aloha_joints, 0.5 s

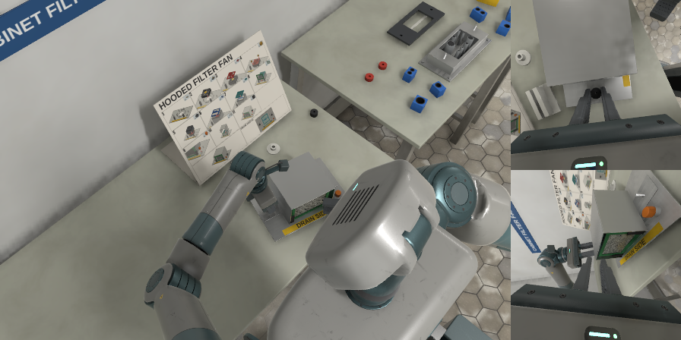R joints -58 35 9 122 -22 23 -34, 298 -313 121, 84 51 -19, -26 7 -96, 21. L joints 44 -7 -74 82 -132 88 -29, 443 -234 44, -7 -23 -97, -95 30 0, 24. Torso joints 922. Camera 16 247 1273, 37 -37 -85, -72 -70 -1
[0.770, -0.131, -1.295, 1.428, -2.309, 1.530, -0.511, 0.18, -1.009, 0.618, 0.151, 2.124, -0.386, 0.406, -0.591, 0.16, 0.922]

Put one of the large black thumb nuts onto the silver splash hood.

[0.769, -0.130, -1.295, 1.418, -2.301, 1.527, -0.517, 0.12, -1.009, 0.618, 0.151, 2.124, -0.386, 0.406, -0.591, 0.16, 0.922]
